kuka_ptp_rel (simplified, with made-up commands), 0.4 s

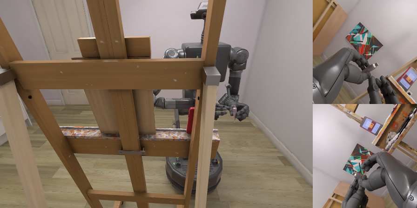R joints 41 32 -87 120 -62 -76 -172, 436 -12 984, 65 73 21, 73 -68 6, 28, tips 15 26 124, 24 69 126, 6 70 125, -10 41 66, -21 39 59. L joints 0 5 -34 120 121 34 -44, 467 23 973, 74 -67 0, -66 -73 -18, 7, tips 15 -34 125, 24 -57 126, 6 -56 125, -10 -43 57, -22 -41 52. Torso joints 282. Camera 1075 -351 1341, -90 1 -44, 3 100 -3

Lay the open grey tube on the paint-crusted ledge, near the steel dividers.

R: PTP_REL {A1 6.99, A2 -5.03, A3 -5.03, A4 -3.79, A5 4.41, A6 -6.69, A7 0.42}
R: GRIP(28.1)
R: SET_middle({middle_x 0.0, middle_y -1.5, middle_z 0.2})
L: PTP_REL {A1 0.03, A2 0.00, A3 -0.05, A4 0.08, A5 0.06, A6 0.08, A7 -0.10}
L: GRIP(0.0)
